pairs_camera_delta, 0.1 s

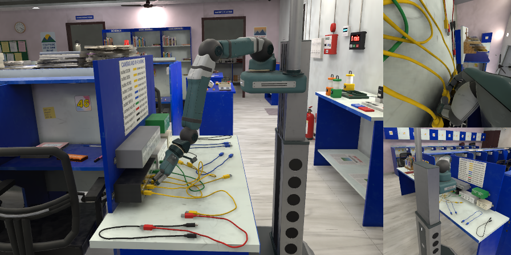R -148 217 1229, -66 71 25, -11 24 -96, 4, tips 19 33 106, 20 58 108, 6 45 63. Base. Camera 546, -3 -97 -24

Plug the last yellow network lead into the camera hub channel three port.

position x=-9 y=+0 z=+1 rotation rx=+0.0 ry=+0.5 rz=+0.1 grip=-4 thumb thumb_x=+0 thumb_y=+18 thumb_z=-11 index index_x=+2 index_y=-19 index_z=-13 middle middle_x=+0 middle_y=+0 middle_z=+0 | base forward=+0 left=+0 turn_left=+0.0
